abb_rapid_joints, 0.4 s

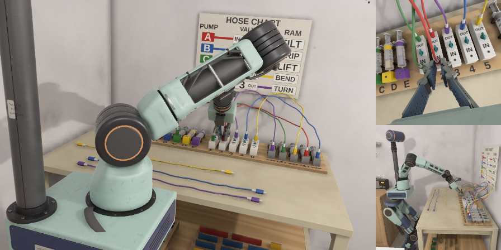R joints -122 -57 -115 103 -91 34 51, 673 -116 878, 58 0 -81, 0 -100 0, 13. Torso joints 297. Camera -521 -281 1295, 92 24 -31, 28 -96 7
MoveAbsJ [-121.8,-57.2,-115.0,103.1,-90.6,34.1,51.1], vmax, fine, tool0;
g_MoveTo 12.6;
Set_torso [296.6];

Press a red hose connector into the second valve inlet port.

MoveAbsJ [-122.4,-58.3,-116.5,103.4,-93.1,33.4,53.0], vmax, fine, tool0;
g_MoveTo 0.1;
